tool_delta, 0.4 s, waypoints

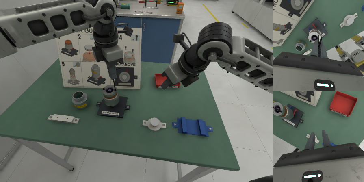R 114 311 325, -23 91 36, 83 -1 55, 24. L -88 294 356, -1 100 0, 52 0 -85, 3. Base. Head -12 47. Camera 493, 0 73 68, 100 0 0

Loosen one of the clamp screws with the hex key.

R500500500 L499500500501501610497 B500500500
